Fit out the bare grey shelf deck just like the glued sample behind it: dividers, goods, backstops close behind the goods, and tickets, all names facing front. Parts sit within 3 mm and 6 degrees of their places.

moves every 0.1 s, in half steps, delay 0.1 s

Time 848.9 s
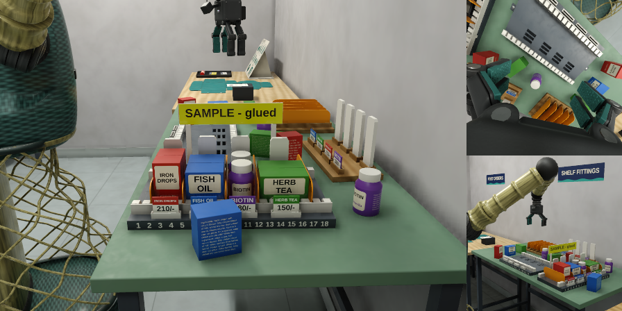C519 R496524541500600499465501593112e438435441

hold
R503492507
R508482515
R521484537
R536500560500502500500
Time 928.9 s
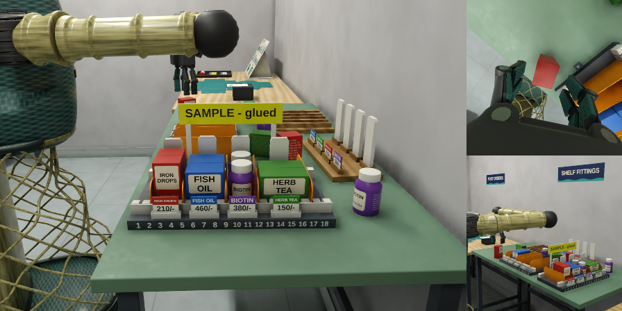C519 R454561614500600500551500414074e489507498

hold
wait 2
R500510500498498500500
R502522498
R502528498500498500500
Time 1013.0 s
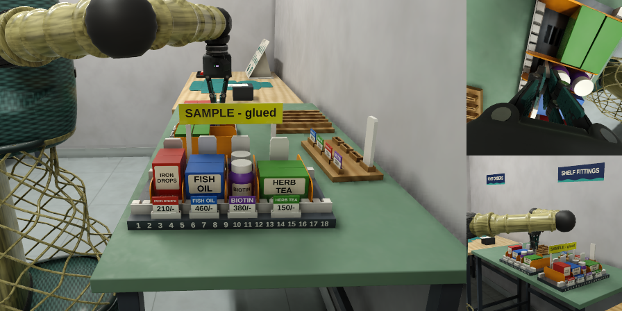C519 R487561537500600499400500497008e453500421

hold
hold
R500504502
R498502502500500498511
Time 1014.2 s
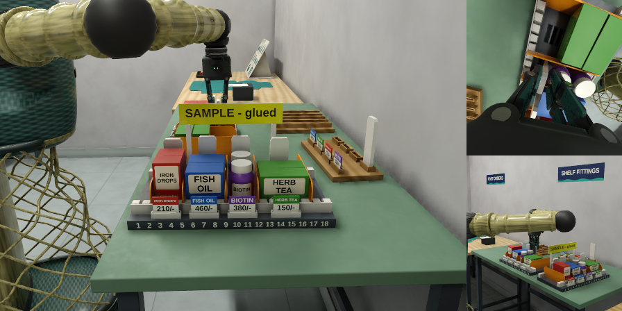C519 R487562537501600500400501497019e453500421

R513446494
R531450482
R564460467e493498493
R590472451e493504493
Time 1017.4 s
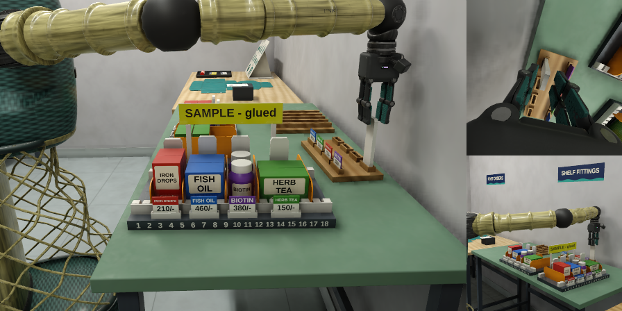C519 R585556484500600499400500490032e471499445

R498510502
R497500504
hold
R500498502498500500468
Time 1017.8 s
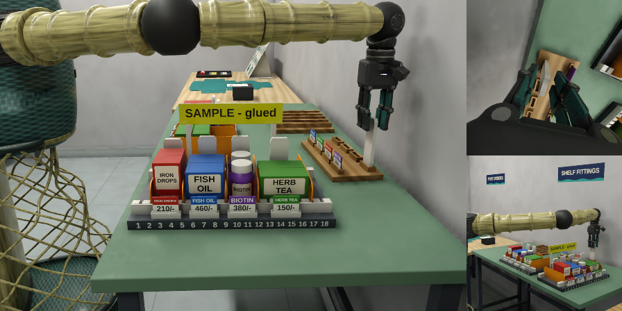C519 R585559484500600499400500490032e471501444

hold
R498498502500500500500
hold
hold
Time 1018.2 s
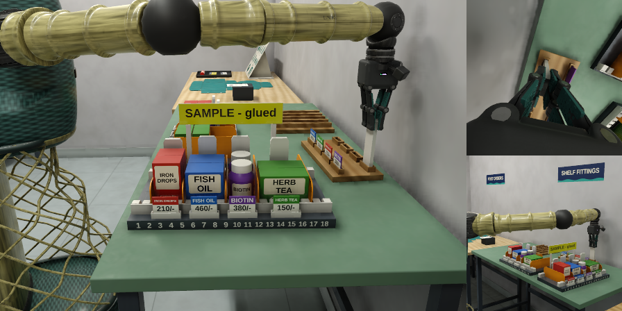C519 R585559484500600499400500490008e471501445

hold
R500478502
R498456502
R487434506
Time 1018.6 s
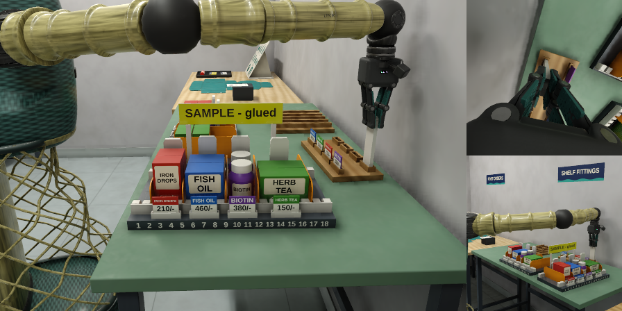C519 R585556484500600499400500490008e471501445

R474426510e488476484
R449434519e475482464
R424452525500502502500e465490448
R403472530
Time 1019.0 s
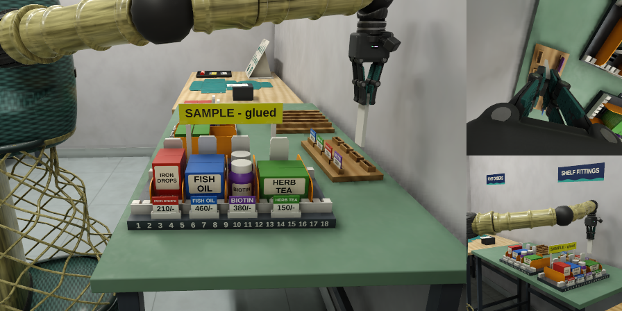C519 R577543487501600499400501490008e468496440

R390486534502502502500
R383492537502502502500
R383494537502504502500e452510442
R381496539e455512449
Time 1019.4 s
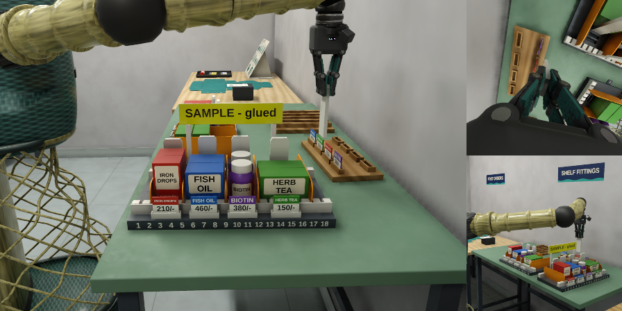C519 R553540494501600499400501492008e457495426

R383498539501502504500e458510455
R383496537e463508462
R383496537499502504500e466510467
R383496537500504502500
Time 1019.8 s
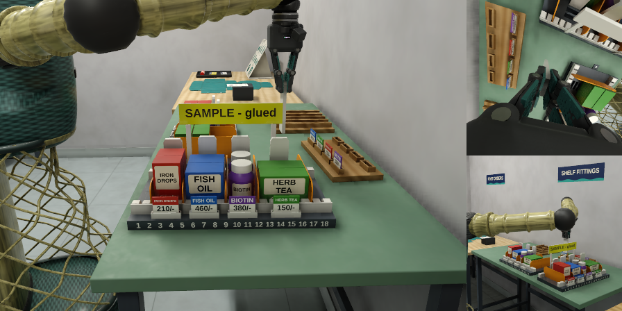C519 R528539502501600499400501494008e448497416

R383496539
R383496539501502504500
R385500540501502504500
R396512535
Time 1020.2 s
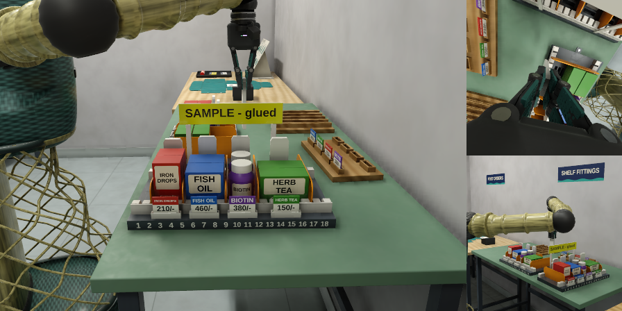C519 R503539510501600499400501496008e441498410

R409526529
R439546519502502502500
R466562511
R487560506
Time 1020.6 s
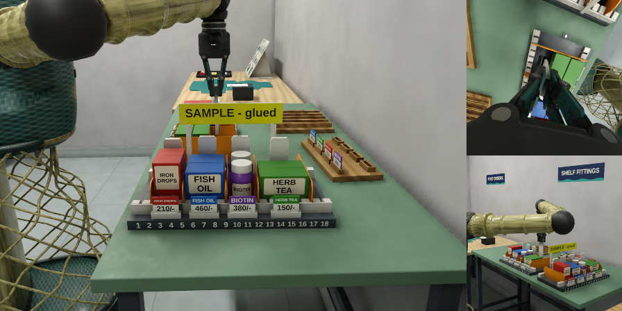C519 R486546516500600499400500497008e437500407

R495548503e500516500
R498528502e500514500
hold
R500500500
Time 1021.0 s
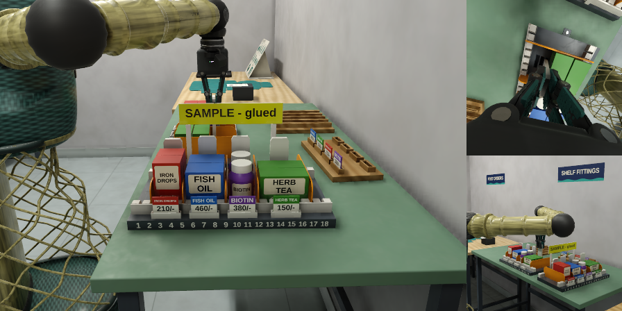C519 R485555516500600500400500497008e436503406

hold
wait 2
R494506501498500500500
R490512501
R492516501
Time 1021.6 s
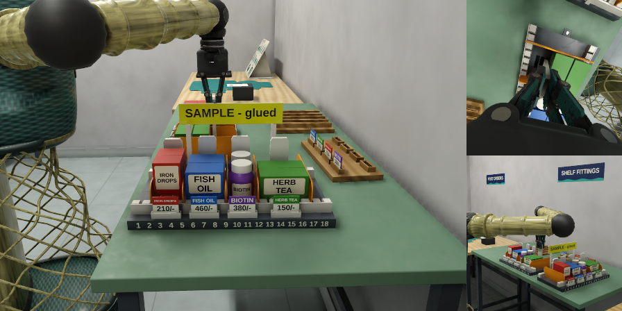C519 R485556516500600499400500497008e436503406

R496518499
R498520500
R500520500
R500520502
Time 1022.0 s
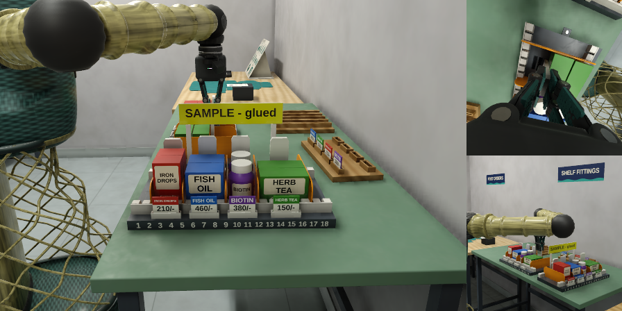C519 R484560516500600499400500497008e436504406

R498520502
R498512502
R500508500
hold
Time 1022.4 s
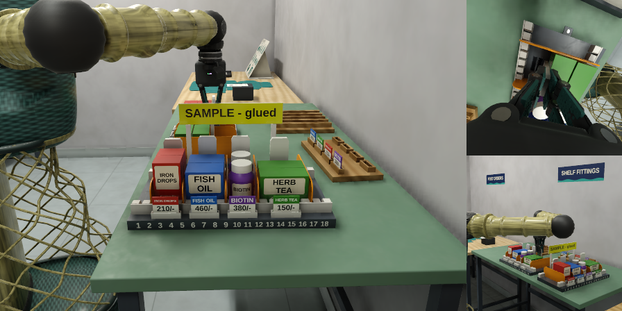C519 R484563516500600499400500497008e436504406

hold
R500504500
R498502502500500500511
R498500502
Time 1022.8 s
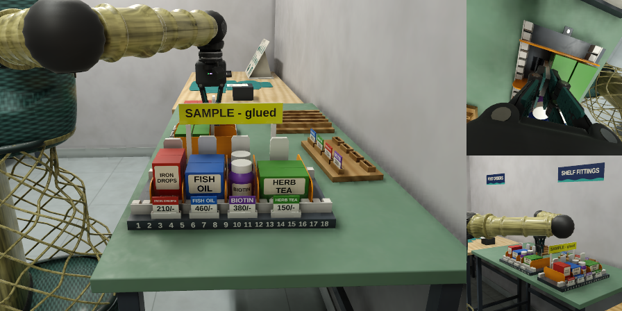C519 R484563516500600499400500497008e436504406

hold
hold
hold
hold
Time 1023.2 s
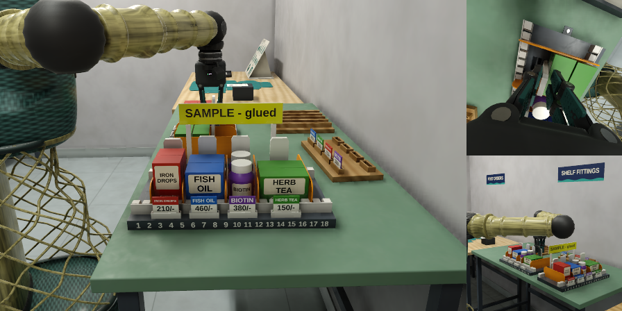C519 R484563516500600499400500497019e436504406

hold
R500480500
R500462500
R506452501
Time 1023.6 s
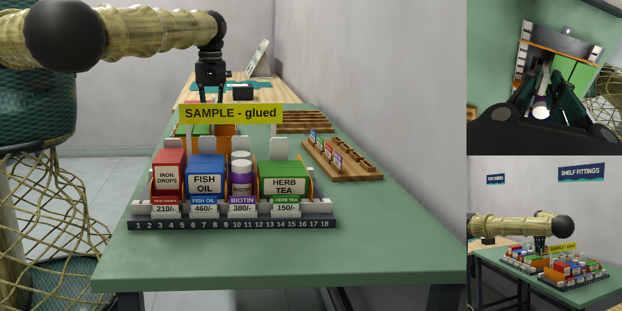C519 R484561516500600499400500497019e436504406

R514452500
R539464494500498500500
R567482488
R591500483e525502520
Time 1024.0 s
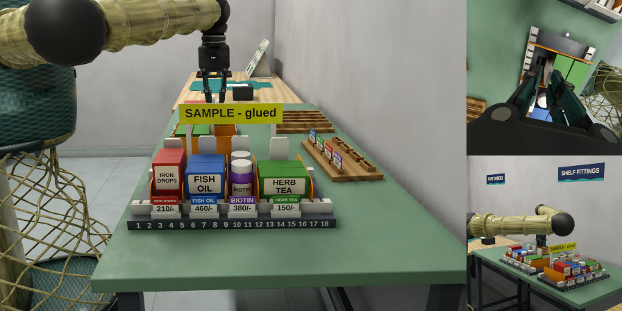C519 R488552515500600500400500496019e437501406

R606512481498498500503
R614518480498496500500
R614518480500496498504
R612520480500496498500
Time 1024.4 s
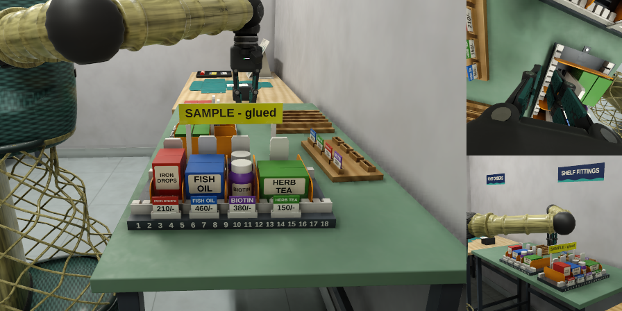C519 R510553511499600499400499495022e443501412

R614520478e539504536
R614520478500498498500
R612520480500496498500
R612520480
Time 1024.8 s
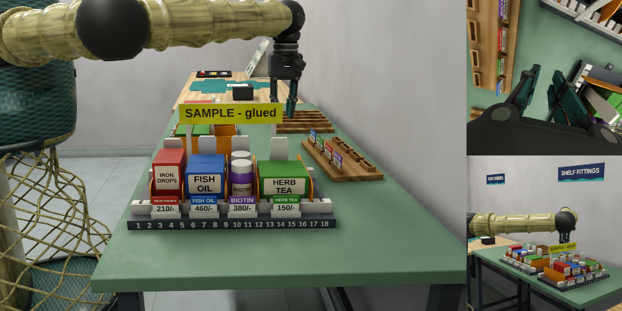C519 R535558506498600500400498492025e452501420

R608524482499498496503e545508551
R591532483
R569538488
R539536494
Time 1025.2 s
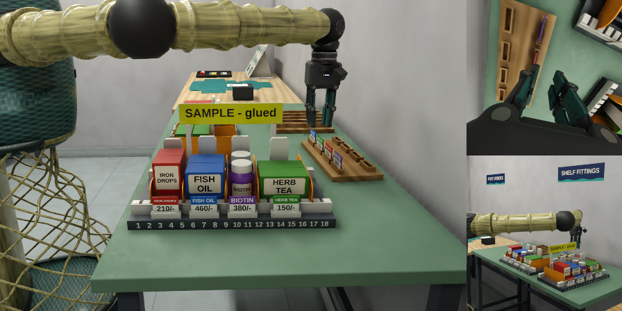C519 R558563501499600500400498491028e461502430

R514534498
R502522500
R500510502
hold
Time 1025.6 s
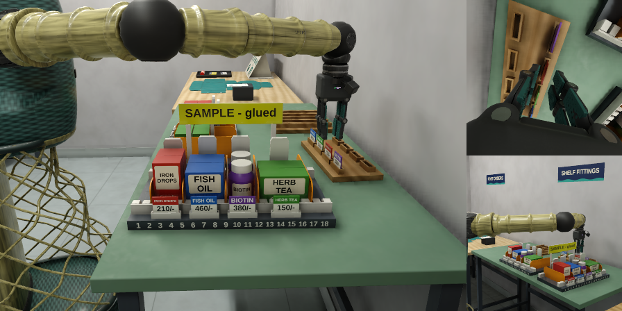C519 R563570500500600499400500491028e464503433

hold
hold
R498508500500498500500
R498518500
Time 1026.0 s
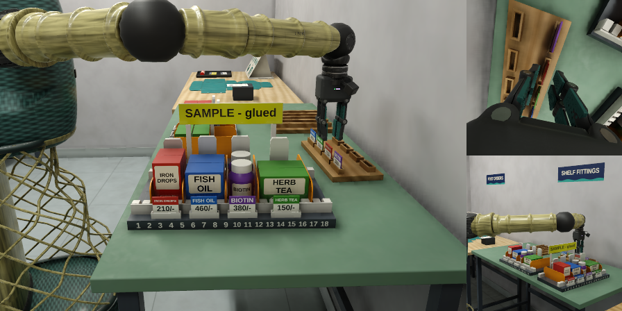C519 R563571500500600499401500490028e464503433

R498524500500498500500
R500524502
R500526502
R498526502e498514498
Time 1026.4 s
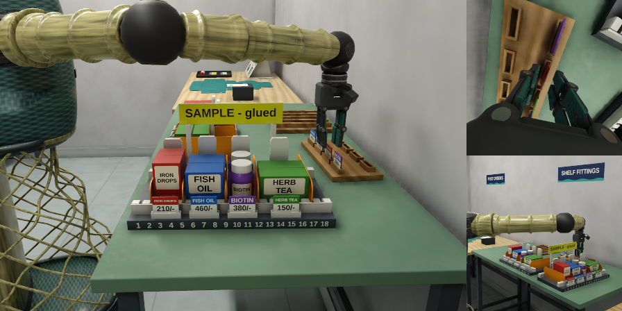C519 R563576500500600499401500489028e464505434

R498518500
hold
R500500502
R500498502500500498472
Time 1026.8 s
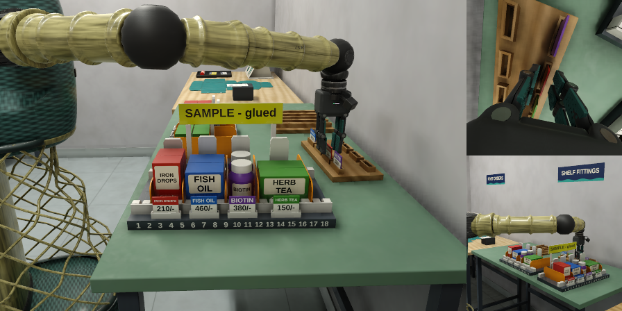C519 R563580500500600499401500489028e464506434

R500498502
hold
hold
hold
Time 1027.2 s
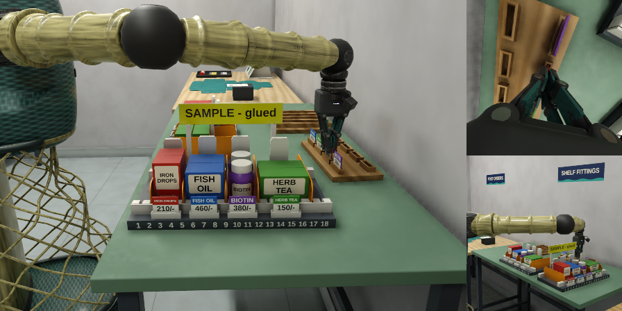C519 R563580500501600499401501489002e464506433

hold
R498478502
R498454502
R493428505
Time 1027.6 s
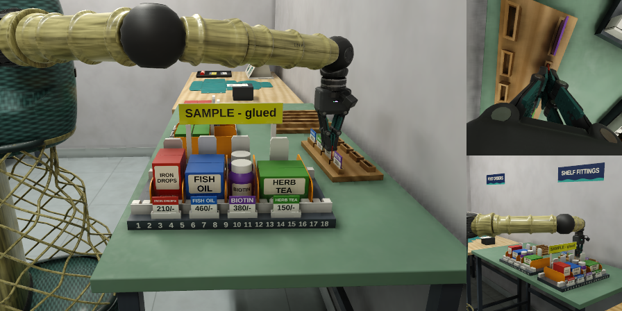C519 R563577500501600499401501489002e464506433

R484414512e495474495
R462412525e490478488
R438420537e486478484
R418436551e485484482
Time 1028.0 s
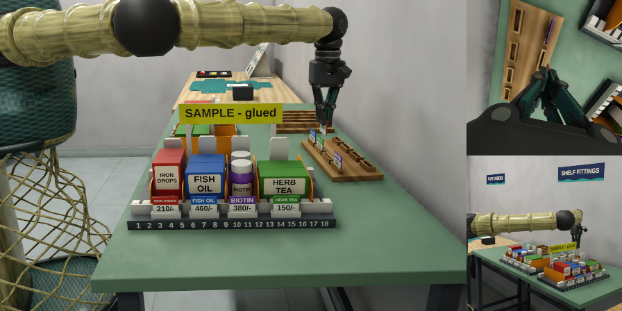C519 R557559504501600499401501489002e462501431

R404452561500502502500
R400466564
R395474565499502504500
R393480567e493494493
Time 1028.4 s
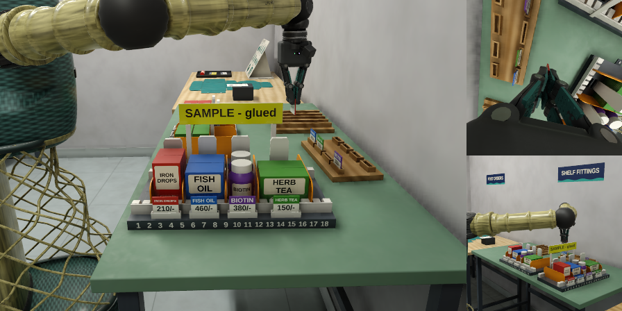C519 R537550517502600499400502490002e458497427

R391486569502502502500e497502495
R393490567
R393494567500502502500
R393494567499504504500
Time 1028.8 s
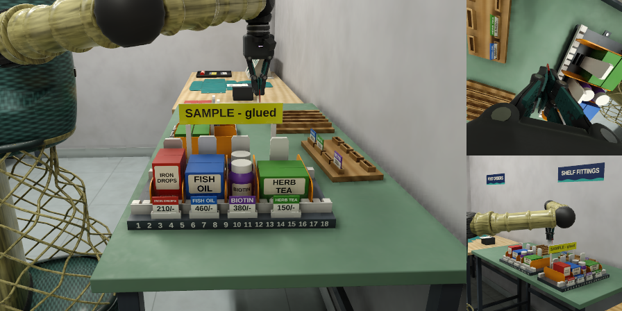C519 R514546531502600499400502491002e456496425

R391492569e513492518
R393492569502502502500e517494523
R391494569e522488531
R391496569e525484536
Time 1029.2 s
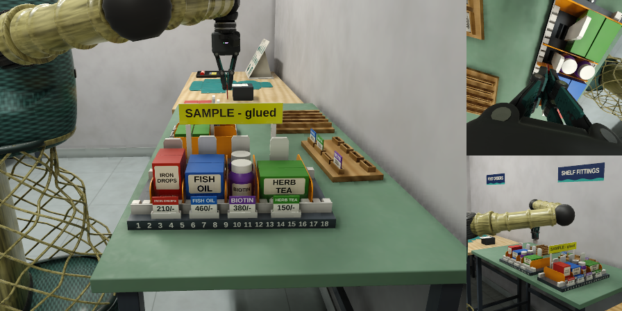C519 R491545545501600499400501494002e459493429

R390500571500502502500e532484545
R390504571e535480552
R393510567501502504500e536482560
R395522565e539492564
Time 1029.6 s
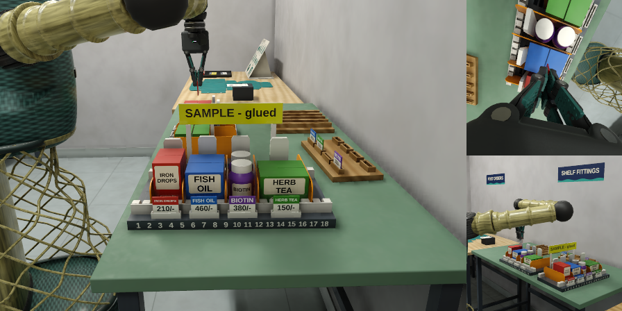C519 R468545560501600499400501495002e465489439

R404534563502502502500e540496571
R426552548e533506562
R451566531e526522542
R474582514e519538525
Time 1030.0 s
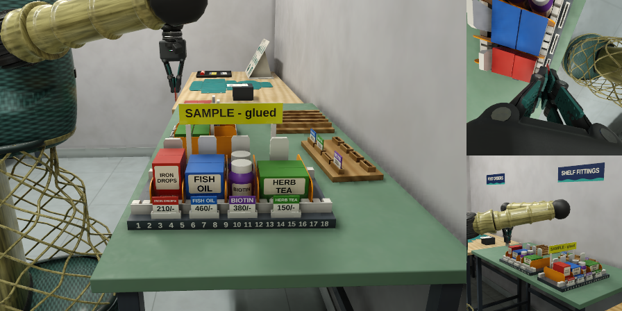C519 R450554571500600499400500496002e473488453

R491590505e513544510
R500578500e506542501
R500554500e504528499
R498530500e502516500
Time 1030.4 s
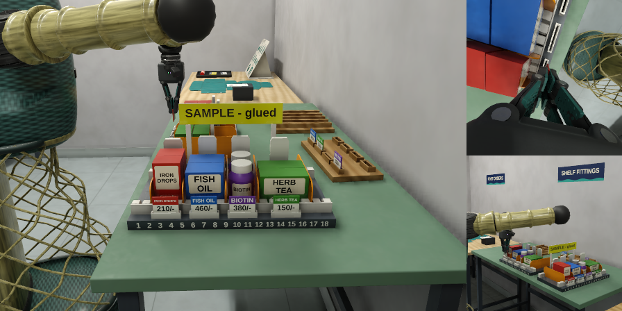C519 R448571572499600499400499496002e477496456

hold
R500502500
R500500500
hold
hold
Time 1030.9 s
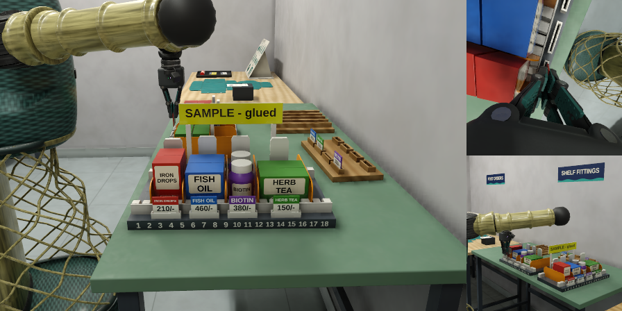C519 R448573572500600500400500496002e477498456

hold
R502506502500502500500
R504512503
R502514500
R500512500
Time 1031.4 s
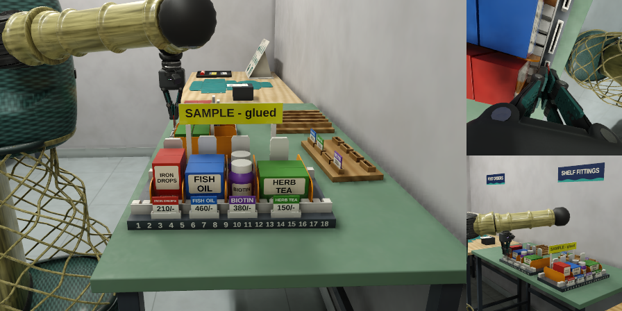C519 R449575572500600500400500497002e477499457

R500512500
R500514502
R500516500
R500514500
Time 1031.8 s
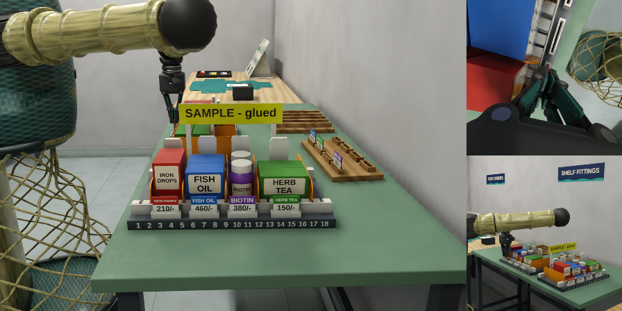C519 R449578572500600500400500497002e477500457

R500508500
hold
hold
R500504500
R500500502500500500510e502508502
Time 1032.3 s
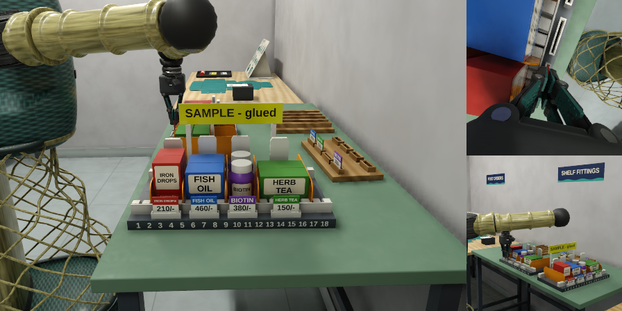C519 R449579572500600499400500497002e477500457

R500500502500500500507
hold
R498500500
hold
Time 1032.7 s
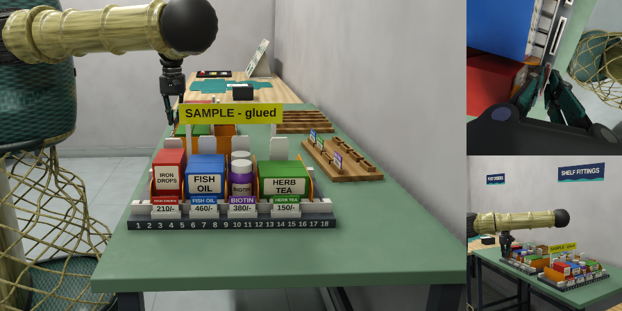C519 R449579572500600499400500497013e478501457

hold
hold
R500484500
R500466500
R500446502
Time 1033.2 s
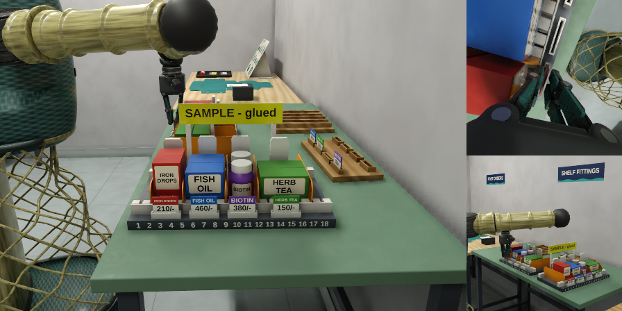C519 R449578572500600499400500497013e477500457

R498432502e493466493
R498424500e491466491
R498424500e492468497
R500438502
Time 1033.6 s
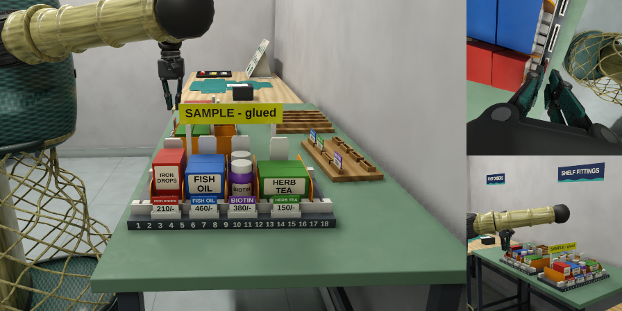C519 R449564572500600500400500497013e476493456

R500460502
R500480502
R500494500
hold
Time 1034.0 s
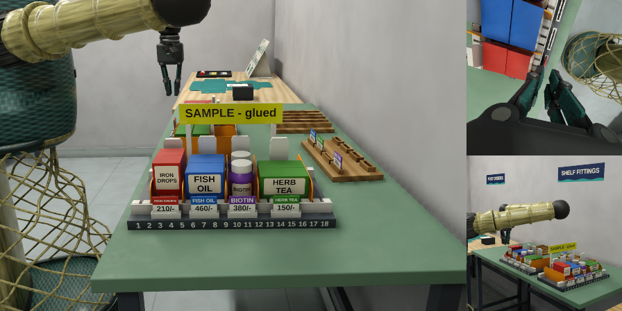C519 R449554572500600500400500497013e475488455

hold
B499500499
B492500489
B482500474
